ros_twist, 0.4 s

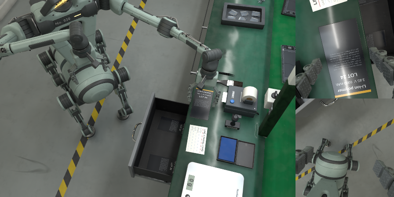R 480 -40 428, 0 0 -100, 0 -100 0, 116. L 741 354 262, 19 -20 -96, -72 -70 1, 97. Camera 1263 -159 1370, -50 23 -83, 49 87 -5

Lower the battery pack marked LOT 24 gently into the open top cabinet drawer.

right_twist: {linear: {x: 0.000, y: 0.000, z: 0.000}, angular: {x: 0.00, y: 0.00, z: 0.00}}
right_gripper: {position: 0.116}
left_twist: {linear: {x: 0.002, y: -0.001, z: -0.007}, angular: {x: 0.00, y: 0.00, z: 0.00}}
left_gripper: {position: 0.097}
